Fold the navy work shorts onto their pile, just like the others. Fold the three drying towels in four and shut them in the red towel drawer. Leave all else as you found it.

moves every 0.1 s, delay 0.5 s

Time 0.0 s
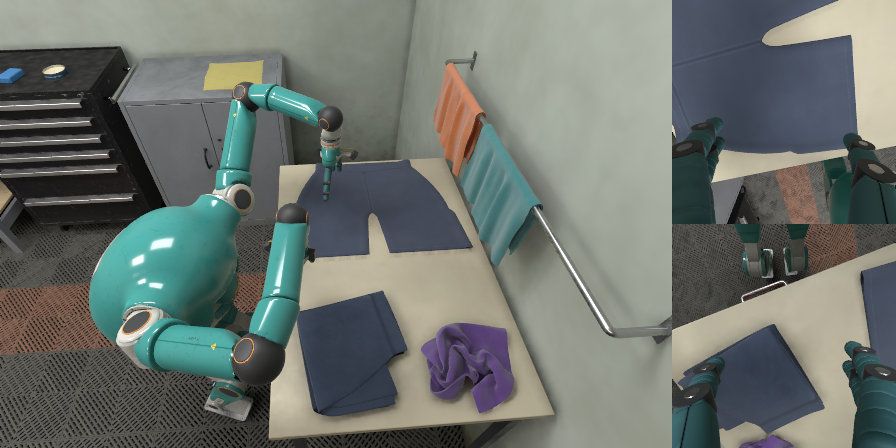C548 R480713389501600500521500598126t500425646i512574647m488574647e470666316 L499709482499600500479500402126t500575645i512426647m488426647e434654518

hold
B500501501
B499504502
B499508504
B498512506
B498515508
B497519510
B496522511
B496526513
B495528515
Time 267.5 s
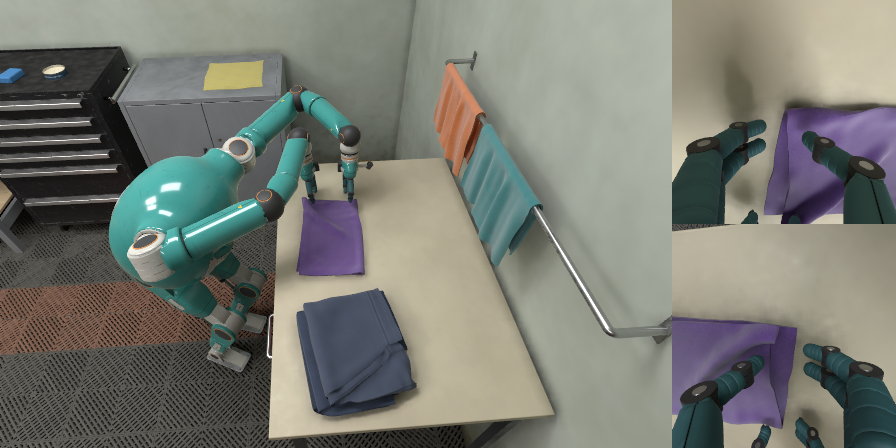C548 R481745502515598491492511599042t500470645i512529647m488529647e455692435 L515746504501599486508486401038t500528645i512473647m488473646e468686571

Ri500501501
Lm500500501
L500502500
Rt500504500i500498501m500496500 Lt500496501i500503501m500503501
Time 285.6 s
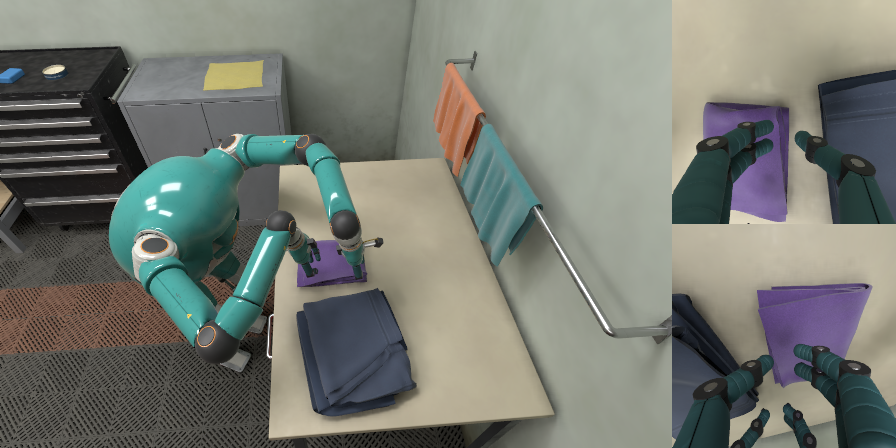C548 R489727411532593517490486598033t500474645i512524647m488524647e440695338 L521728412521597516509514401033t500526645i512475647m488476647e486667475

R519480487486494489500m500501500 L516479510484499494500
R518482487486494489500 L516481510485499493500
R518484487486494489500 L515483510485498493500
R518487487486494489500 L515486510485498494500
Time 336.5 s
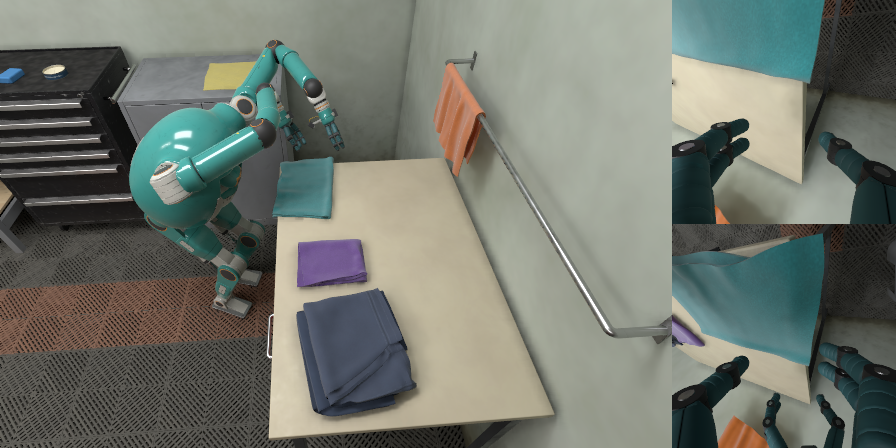C548 R466730562552576462509539592077t500453646i512546647m488546646e443682510 L506732566544581461507540591076t500547646i512454647m488454646e439674649

hold
R500500500
hold
hold
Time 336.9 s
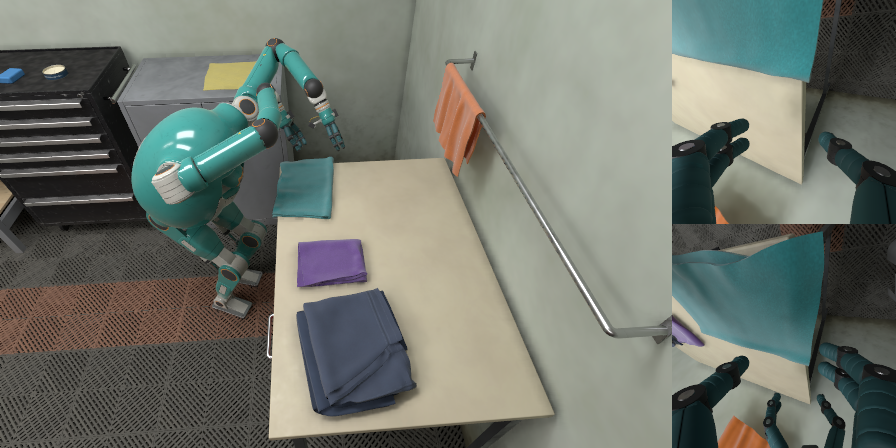C548 R466730562552576462509539592077t500453646i512546647m488546646e443682510 L506732566544581461507540591076t500547646i512454647m488454646e439673649

R499500500 L499500500
R495500500499500504500 L493500498500500503500
R489500500499500508500e499499502 L487500495500500507500
R484501500498501512500e497496503 L481501492499501510500
R482502500497501515500e496496504 L478503491499501513500
R483504500497501516500e497499503 L479505492499500514500
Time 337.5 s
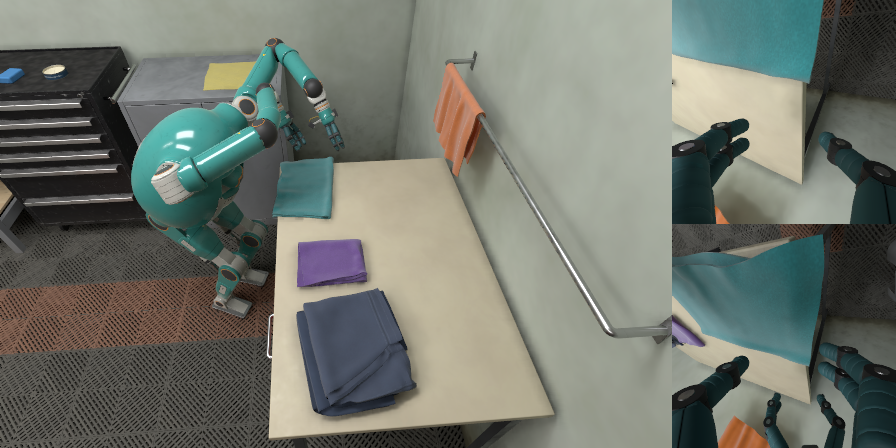C548 R466730562553576462509539592077t500453646i512546647m488546646e443682510 L506732566544581461507540591076t500547646i512454647m488454646e438673649

R486506500498502516500e498501503 L484506494499500515500
R491507500497502517500e497502504 L489507496499501515500
R495509500497501516500e496499504 L494509497499501513500
R498515500498500510500e497500504 L497515498499500508500
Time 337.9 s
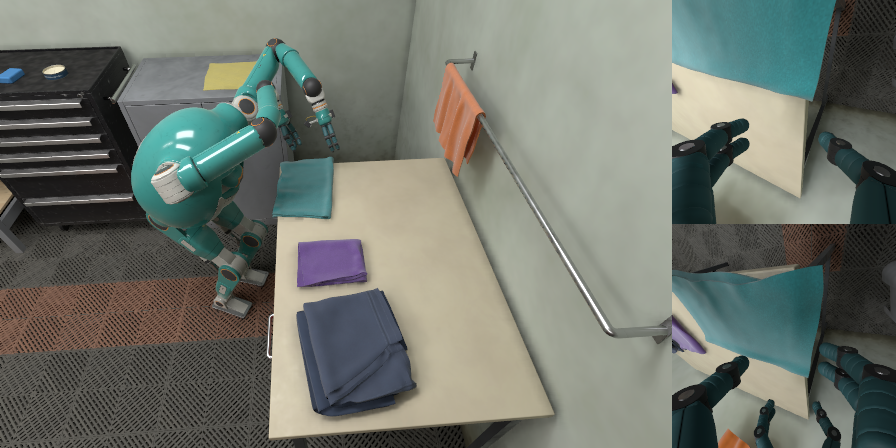C548 R459730562539583459503543590077t500453646i512546647m488546646e442681511 L498732563532586460502541591076t500547646i512454647m488454646e440674649

R499520500e498500503 L499521499500500504500
R499523500500500501500e499501502 L500524500
R500523500e499501502 L501524500
R500522500e500505502 L500520500
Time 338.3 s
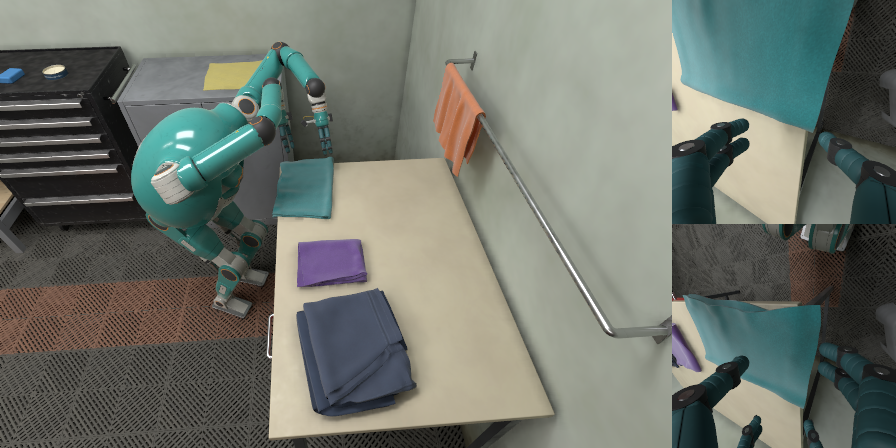C548 R454734562518588455494546589077t500453646i512546647m488546646e441681513 L493735561514590459494542590076t500547646i512454647m488454646e445678648

R500520500e501508501 L500515500
R500515500e501507502 L500509501
R500511500 L500506501
hold
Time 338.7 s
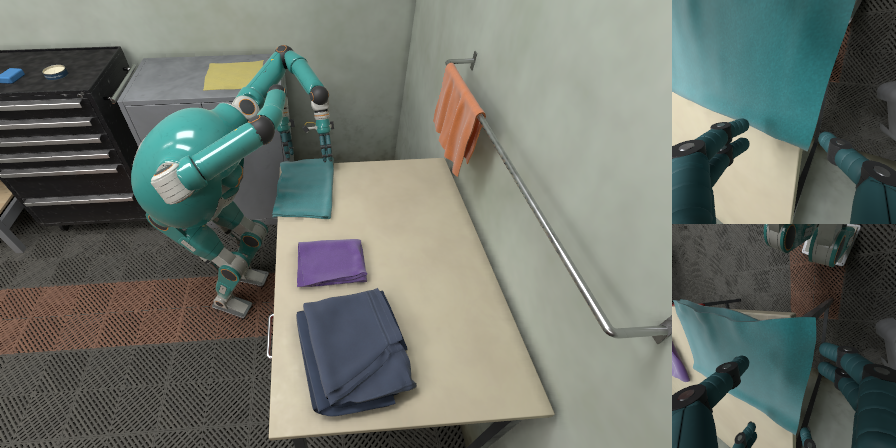C548 R454743562514588455492546588077t500453646i512546647m488546646e440681514 L492745560510590459492542590076t500547646i512454647m488454646e448680648

R500502500
hold
hold
R501500492 L500500495
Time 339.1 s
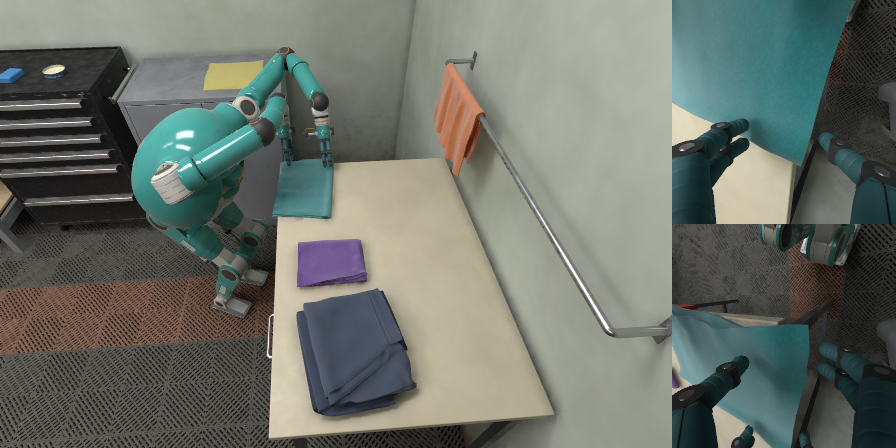C548 R454750562515588455492546588077t500453646i512546647m488546646e440684515 L492750561510590459492542590076t500547646i512454647m488454646e449681648

R501500484 L501500491
R502500479500501500500 L501500488
R502500479 L501500489
R501498485 L500499492
R501497491 L501498495
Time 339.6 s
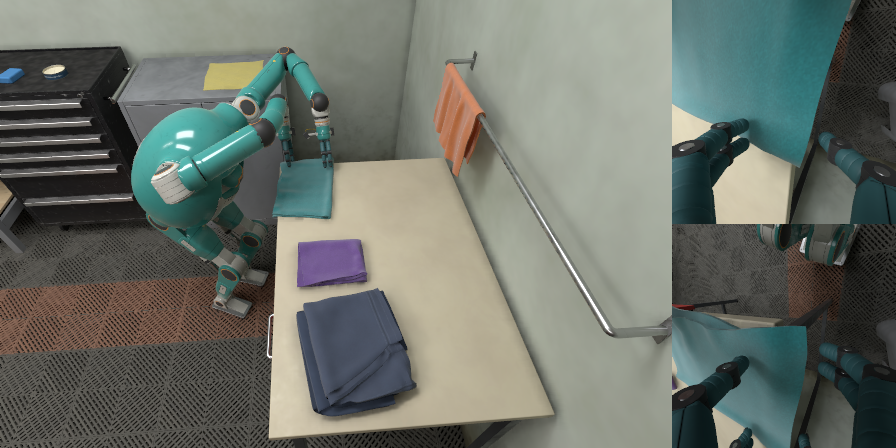C548 R454750561515588455492546588077t500453646i512546647m488546646e441684514 L492750560511590459492542590076t500547646i512454647m488454646e449682647

R500498496 L500498498
L500499499
hold
hold
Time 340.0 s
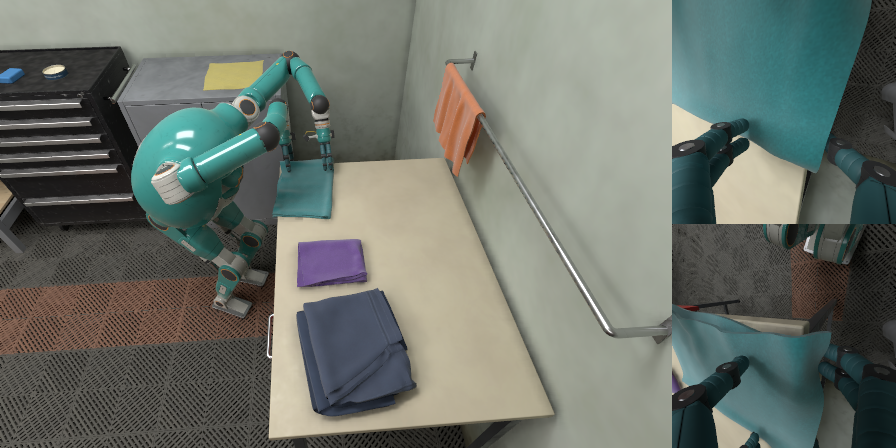C548 R455750552514588455493546588077t500453646i512546647m488546646e446682506 L493750555511590459492542590076t500547646i512454647m488454646e454686646

R500496500t500502500i500496500m500495501 L500497501t500497500i500504500m500504500
R500493501t500503500i500495500m500494500 L499494502t500496500i500505500m500505500
R500493502m500495500 L500495503t500496500i500505500m500505500
R500496502t500503500i500495500m500495500 L500497503t500495500i500505500m500505500
R500497502i500495500m500495500 L500498502t500495500i500505500m500505500
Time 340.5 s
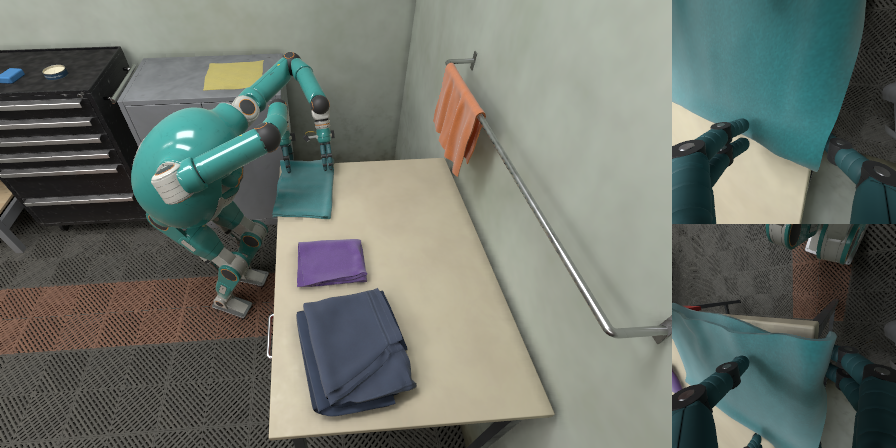C548 R455750552514588455493546588078t500453646i512547647m488547646e446682505 L493749555511590459492542590076t500547646i512454647m488454646e454686646

R500498502t500504500i500495500m500495500 Lt500495500i500505500m500505500
R500498502t500504500i500495500m500495500 L500499502t500495500i500505500m500505500
R500498502t500504500i500495500m500495500 L500499502t500495500i500505500m500505500
R500498502t500505500i500495500m500495500 L500499501t500495500i500505500m500505500
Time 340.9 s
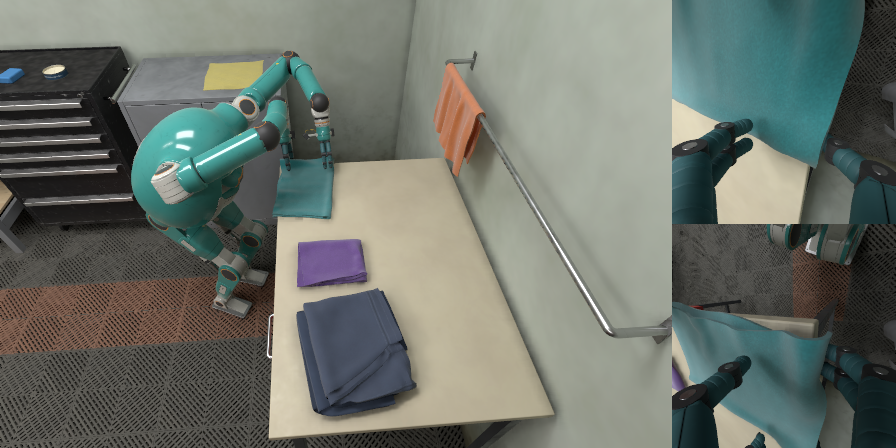C548 R455747552514588455493546588071t500456646i512544647m488543647e446681506 L493747556511590459492542590064t500542646i512460647m488460646e453685646

R500498502t500505500i500495500m500495500 L500499499t500495500i500505500m500505500
R500498502t500505500i500495500m500495500 L500498498t500495500i500505500m500505500
Rt500505500i500495500m500495500 L500498497t500495500i500505500m500505500
R500499500t500505500i500495500m500495500 L500499497t500495500i500505500m500505500
